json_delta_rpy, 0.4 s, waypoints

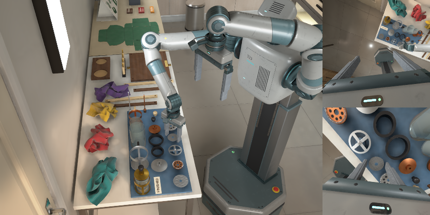R 491 -194 35, 0 0 -100, 30 -95 0, 71. L 584 142 647, 0 0 -100, 0 -100 0, 128. Base. Camera 1252 802 1377, -42 -61 -67, -82 57 -1

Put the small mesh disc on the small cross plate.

{"right": {"position": {"x": -3.5, "y": -5.1, "z": 8.0}, "rotation": {"roll": 0.1, "pitch": 0.1, "yaw": 0.0}, "grip": 0.43}, "left": {"position": {"x": 0.1, "y": 0.1, "z": 0.0}}}
